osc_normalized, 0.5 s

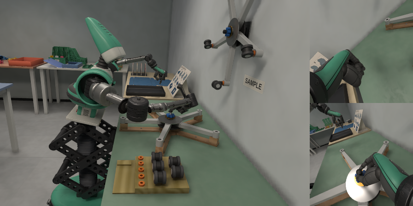R 511 -78 142, -63 42 -66, 57 82 -3, 8, tips 16 29 124, 15 61 125, 7 44 66, -10 42 58, -21 41 53. L 482 398 206, 0 -1 -100, -99 10 0, 0, tips 21 -44 80, 18 -48 125, 6 -44 74, -10 -40 66, -22 -39 60. Base. Camera 280 -1312 590, 9 95 -31, 100 -8 6

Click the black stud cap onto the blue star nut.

[0.004, 0.002, -0.080, 0.000, 0.000, 0.000, 1.00, 0.000, 0.000, 0.000, 0.000, 0.000, 0.000, 0.000, 0.000, 0.000, 0.000, 0.000, 0.000, 0.000, 0.000, 0.000, 0.000, 0.000, 0.000, 0.000, 0.000, 0.000, 1.00, 0.000, 0.000, 0.000, 0.000, 0.000, 0.000, 0.000, 0.000, 0.000, 0.000, 0.000, 0.000, 0.000, 0.000, 0.000, 0.000, 0.000, 0.000]
